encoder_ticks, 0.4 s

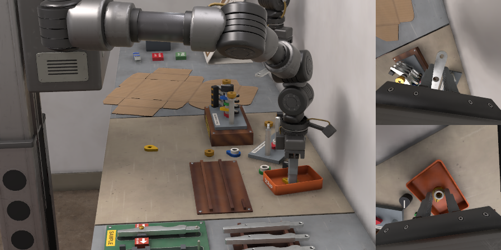R joints 91 15 -126 74 -56 10 -19, 595 -199 25, 0 0 -100, -17 -98 0, 31. L joints 110 18 -128 79 -63 25 25, 615 231 187, 0 0 -100, 81 -58 0, 23. Torso joints 756. Base. Camera 264 -1599 730, 5 93 -37, 100 -6 -2
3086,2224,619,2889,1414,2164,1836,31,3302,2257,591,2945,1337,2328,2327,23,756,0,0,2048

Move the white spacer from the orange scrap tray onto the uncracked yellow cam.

3092,2227,620,2894,1410,2166,1837,19,3303,2257,591,2946,1337,2328,2327,13,757,0,0,2048
